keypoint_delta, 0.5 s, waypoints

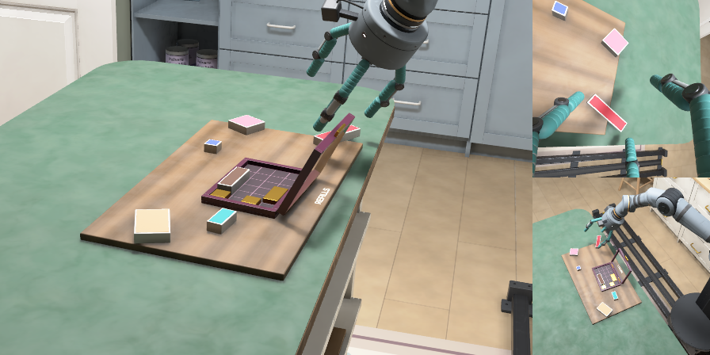R 125 425 1253, -38 82 43, -53 -57 63, 116. Camera 494, 2 41 91, 100 -4 0

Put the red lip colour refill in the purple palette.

R499507504502500504498498498
